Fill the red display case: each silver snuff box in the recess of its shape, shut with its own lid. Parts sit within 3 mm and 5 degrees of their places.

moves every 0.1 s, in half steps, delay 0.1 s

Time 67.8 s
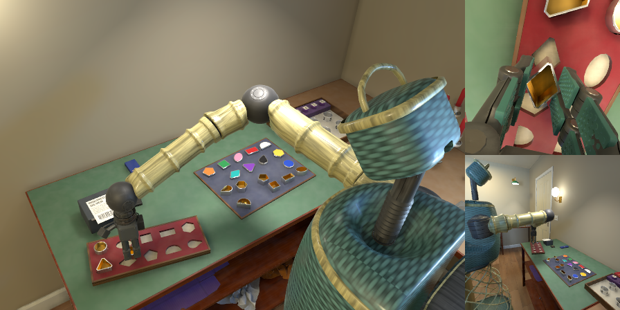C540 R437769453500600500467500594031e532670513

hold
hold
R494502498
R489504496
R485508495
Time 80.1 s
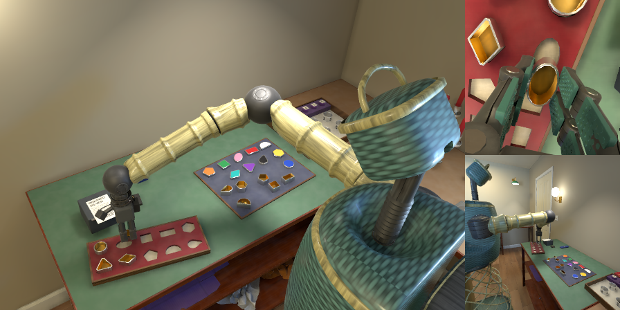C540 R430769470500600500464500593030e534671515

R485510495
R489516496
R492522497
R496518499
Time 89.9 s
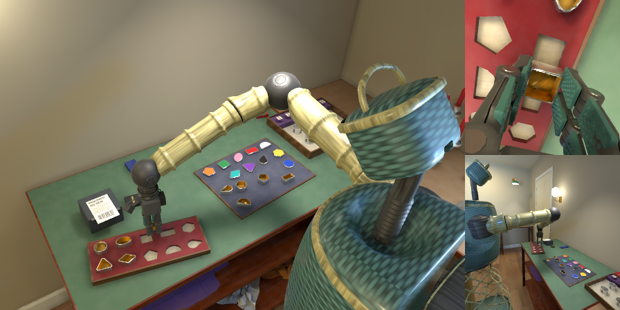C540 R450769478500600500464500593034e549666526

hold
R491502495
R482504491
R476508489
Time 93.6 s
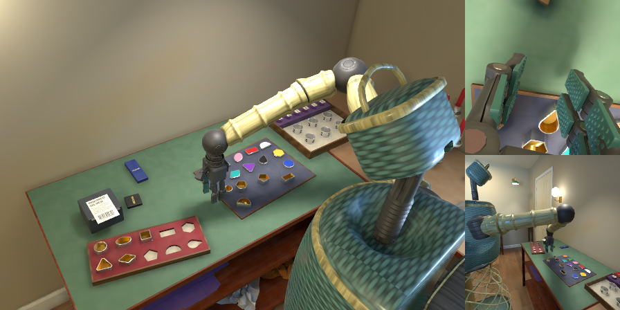C540 R504767520499600500446500584046e612661547

R596500575501488498500
R597500573501490498500
R594500570501492498500
R586500563501494498500
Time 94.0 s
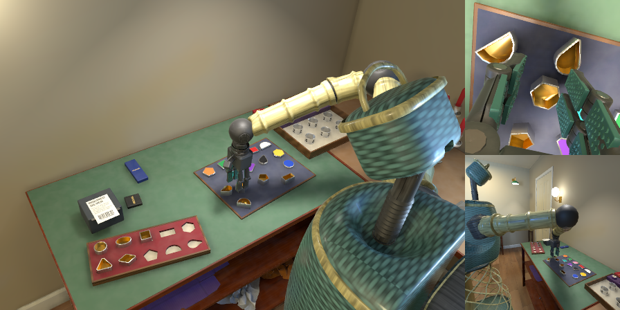C540 R526767537500600500440500580047e636663547

R577504558501494498500
R565506549e572518490
R555504541500498500500
R545506533
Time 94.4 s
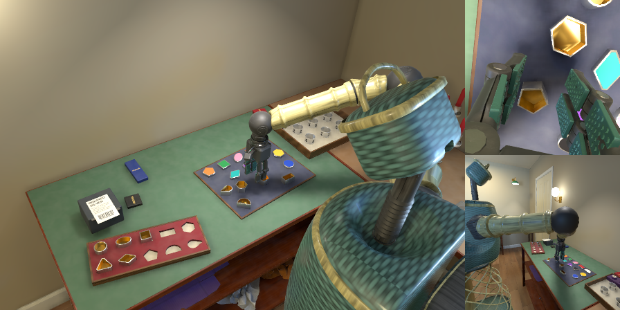C540 R541769548500600499437500578046e653667545

R535506527
R522508516
R512510509
R505506504
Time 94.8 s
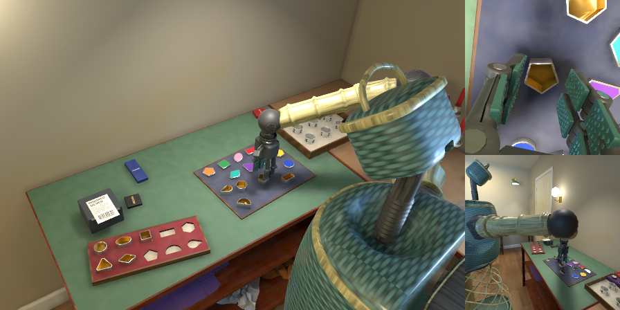C540 R547771552500600499437500578046e658668544

hold
hold
hold
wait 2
R497500497
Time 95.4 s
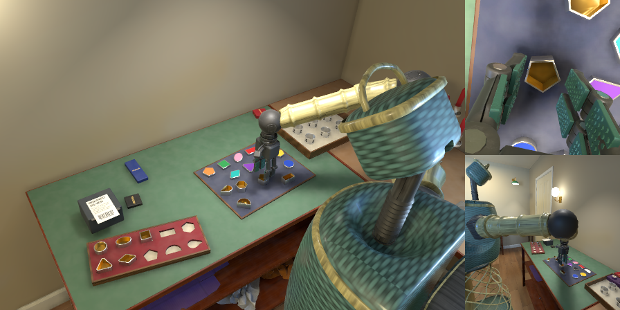C540 R547771552500600500437500578047e658668544

hold
hold
hold
R502510501
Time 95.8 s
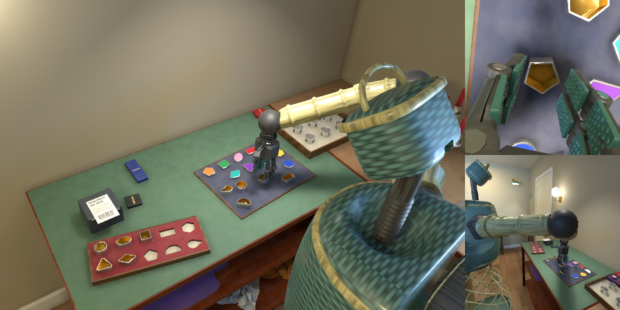C540 R547771552500600500437500578047e658668544

R502520501
R500526500
R498526499
R500522500
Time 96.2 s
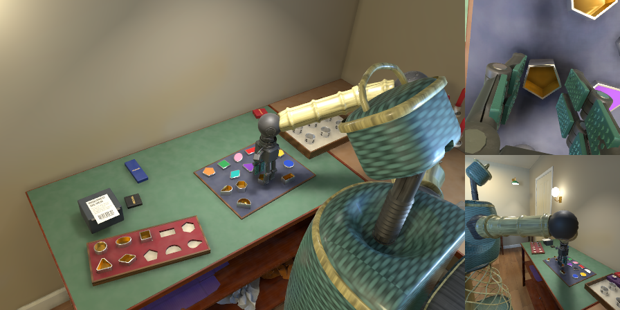C540 R547776552500600499437500578046e656669544

R500514500
hold
R499502497
R499500497500500500485
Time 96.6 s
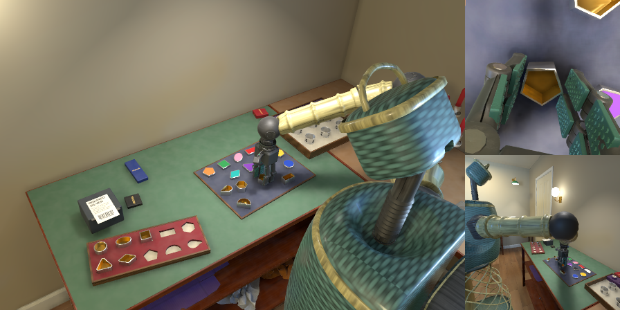C540 R547778552500600500437500578047e656670545

hold
hold
hold
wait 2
R500482500
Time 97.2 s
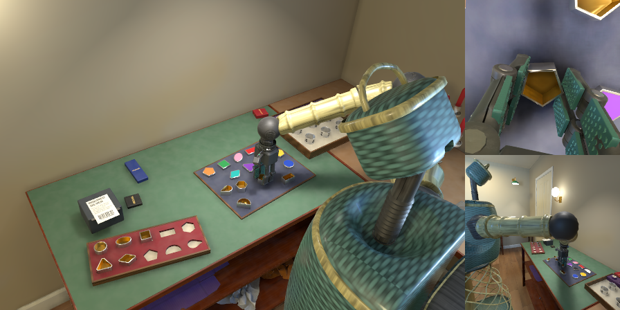C540 R547778552500600499437500578039e656670545

R497462497
R480446478
R458442457501502498500
R435452434501504498500e445478510
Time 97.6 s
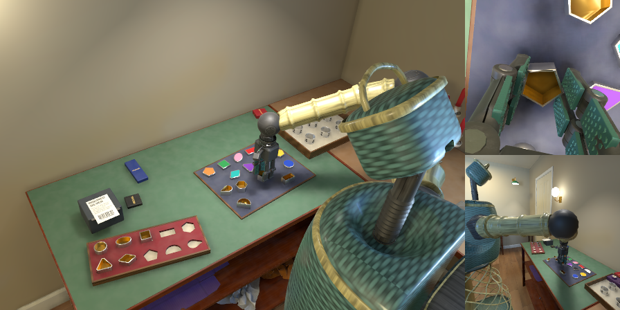C540 R544770549500600500437500578039e654665544

R417470417500506500500
R411486410500508500500
R409492410500510500500
R410498408500510500500
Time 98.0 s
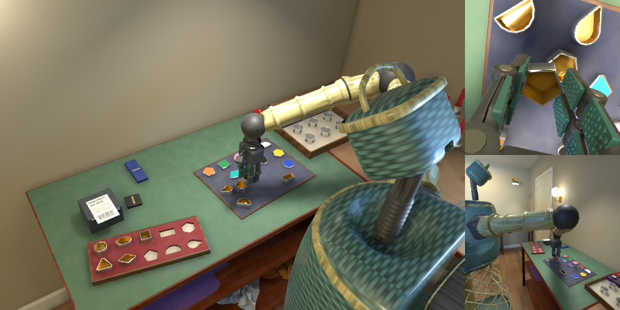C540 R526764532501600500442500581039e633661547

R412498409499510502500e391492501
R412498409499510502500e393496497
R412500409497512501500e386496491
R409500410497512501500e384496486
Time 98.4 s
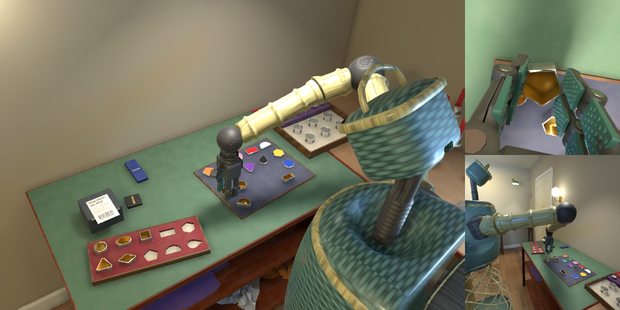C540 R507764511501600500448500586039e607659546

R409500410500512500500e382496479
R410498408500512500500e382498472
R412500409499510502500e388504468
R412500413501510503500e390504462
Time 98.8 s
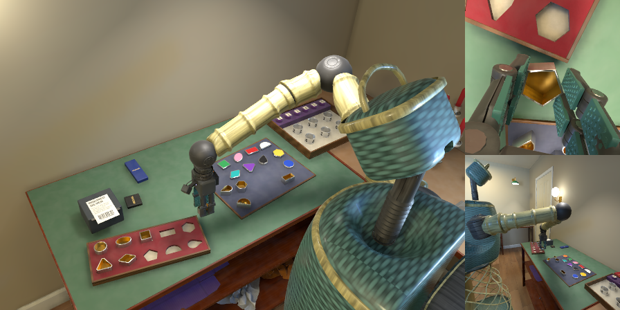C540 R486764491501600500457501590039e581658540

R414500414499510502500
R419502418499508502500
R428506427499506502500
R439508440500504500500
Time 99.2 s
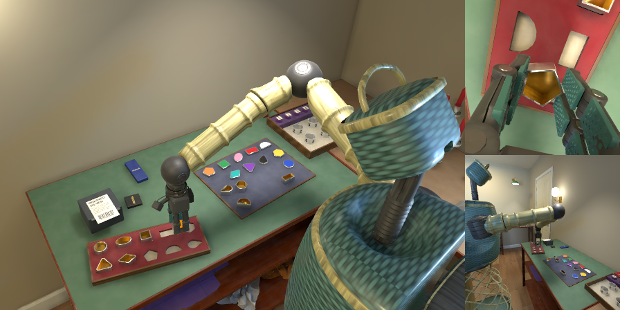C540 R468764473501600500463500593039e559660530

R449508447
R458510457499502502500
R467514467
R482516481
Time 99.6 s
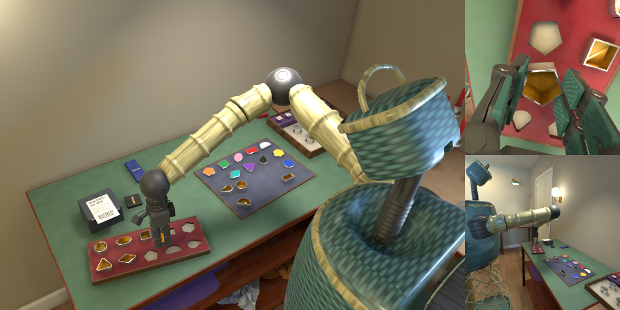C540 R457767462501600500465500594039e547662524

R491514490
hold
hold
R500500500
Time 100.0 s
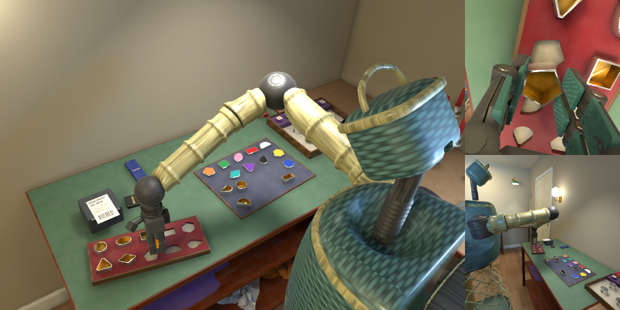C540 R455769460500600500465500594039e546663523

hold
hold
hold
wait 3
R493502495
